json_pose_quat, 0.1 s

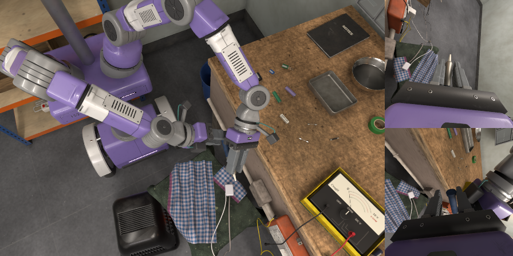R 490 317 144, 17 78 -60, 21 56 80, 36. L 591 312 139, 59 -49 -64, -4 -81 58, 22. Camera 753 146 943, -38 12 -92, 39 92 -4
{"right": {"position": [0.490, 0.317, 0.144], "rotation": [0.029, 0.133, 0.884, 0.448], "gripper": 0.036}, "left": {"position": [0.591, 0.312, 0.139], "rotation": [0.297, 0.904, 0.078, 0.299], "gripper": 0.022}}

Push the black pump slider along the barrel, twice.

{"right": {"position": [0.504, 0.314, 0.141]}, "left": {"rotation": [0.297, 0.904, 0.078, 0.298], "gripper": 0.000}}
